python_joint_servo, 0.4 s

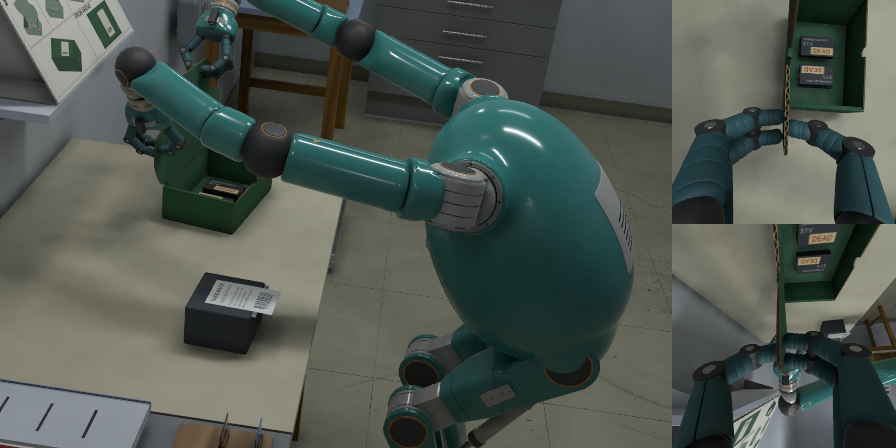R joints 128 50 -57 44 120 -90 -147, 681 -83 260, 3 70 -72, -100 4 -1, 0, tips 0 -11 130, 12 6 131, -12 6 131. L joints 126 47 -67 42 -67 93 -154, 688 118 162, -2 -46 -89, -100 2 1, 1, tips 0 10 130, 12 -7 131, -12 -8 131. Torso joints 292. Base. Camera 16 1781 972, 16 -87 -46, -97 -23 11
right.servo_j([2.230, 0.875, -1.002, 0.773, 2.102, -1.574, -2.562])
right.gripper.move(0.000)
right.move_thumb(0.000, -0.011, 0.130)
right.move_index(0.012, 0.006, 0.131)
right.move_middle(-0.012, 0.006, 0.131)
left.servo_j([2.201, 0.825, -1.171, 0.728, -1.167, 1.624, -2.693])
left.gripper.move(0.001)
left.move_thumb(0.000, 0.010, 0.130)
left.move_index(0.012, -0.007, 0.131)
left.move_middle(-0.012, -0.008, 0.131)
torso.move(0.292)
base.move(0.000, 0.000, 0.000)

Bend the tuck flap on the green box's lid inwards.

right.servo_j([2.115, 1.075, -0.953, 1.252, 2.002, -1.307, -2.488])
right.move_thumb(0.000, 0.003, 0.120)
right.move_index(0.012, -0.006, 0.123)
right.move_middle(-0.012, -0.006, 0.123)
left.servo_j([2.176, 0.884, -1.159, 0.856, -1.172, 1.566, -2.652])
left.gripper.move(0.000)
left.move_thumb(0.000, -0.003, 0.119)
left.move_index(0.012, 0.006, 0.123)
left.move_middle(-0.012, 0.005, 0.123)
